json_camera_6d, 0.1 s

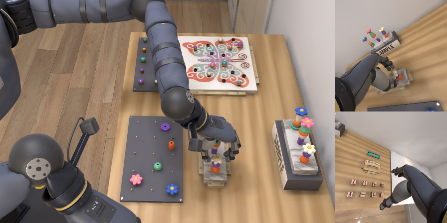R -80 222 676, 0 68 73, 91 30 -28, 96, tips 15 -12 123, 21 106 124, 4 106 125, -13 107 122, -28 104 102. L 127 115 1015, 0 69 72, -98 13 -12, 35, tips 15 -22 124, 24 -72 125, 6 -72 125, -10 -40 63, -22 -39 58. Camera 890, 0 -68 -73
{"right": {"position": [-0.080, 0.222, 0.676], "rotation": [0.414, -0.665, 0.622, 0.910, 0.305, -0.280], "gripper": 0.096, "thumb": [0.015, -0.012, 0.123], "index": [0.021, 0.106, 0.124], "middle": [0.004, 0.106, 0.125], "ring": [-0.013, 0.107, 0.122], "little": [-0.028, 0.104, 0.102]}, "left": {"position": [0.127, 0.115, 1.015], "rotation": [0.173, 0.712, -0.680, -0.985, 0.125, -0.120], "gripper": 0.035, "thumb": [0.015, -0.022, 0.124], "index": [0.024, -0.072, 0.125], "middle": [0.006, -0.072, 0.125], "ring": [-0.010, -0.040, 0.063], "little": [-0.022, -0.039, 0.058]}}

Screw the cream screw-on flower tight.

{"right": {"position": [-0.080, 0.222, 0.677], "rotation": [0.413, -0.665, 0.622, 0.911, 0.305, -0.280], "gripper": 0.096, "thumb": [0.015, -0.012, 0.123], "index": [0.021, 0.106, 0.124], "middle": [0.004, 0.106, 0.125], "ring": [-0.013, 0.107, 0.122], "little": [-0.028, 0.104, 0.102]}, "left": {"position": [0.127, 0.116, 1.016], "rotation": [0.601, 0.585, -0.545, -0.799, 0.438, -0.412], "gripper": 0.033, "thumb": [0.015, -0.025, 0.124], "index": [0.024, -0.069, 0.125], "middle": [0.006, -0.069, 0.125], "ring": [-0.010, -0.040, 0.066], "little": [-0.021, -0.039, 0.059]}}
